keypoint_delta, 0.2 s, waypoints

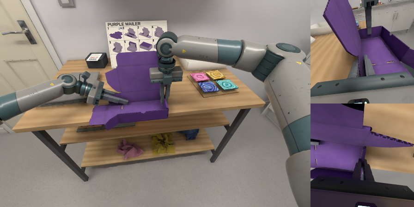R 43 418 477, 0 100 0, 99 0 13, 8. L -152 443 509, 88 46 12, 13 0 -99, 17. Base. Camera 462, 0 67 74, 100 0 0

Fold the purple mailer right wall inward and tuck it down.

R500501500506500502490500500 L500504500500500495499500504 B500500500
